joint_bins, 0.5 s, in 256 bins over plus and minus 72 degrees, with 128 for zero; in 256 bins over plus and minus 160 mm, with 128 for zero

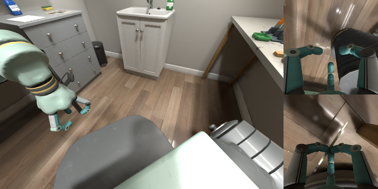R joints -1 45 -105 64 -23 -27 -1, -34 -400 63, 0 -1 -100, -73 68 -1, 4, tips 0 -13 132, 7 4 132, -7 5 132. L joints 105 30 -87 122 -110 113 -35, 378 97 717, 0 0 -100, -1 -100 0, 46, tips 0 31 133, 27 -15 133, -27 -15 132. Torso joints 21. Base. Head -28 48. Camera 92 -38 1054, 59 -31 -74, -47 -88 0

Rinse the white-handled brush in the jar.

137 140 122 152 144 118 118 0 128 128 128 128 128 128 128 128 128 128 128 128 128 128 128 128 82 128 128 128 128 128 128 128 128 128 128 128 128 128 128 128
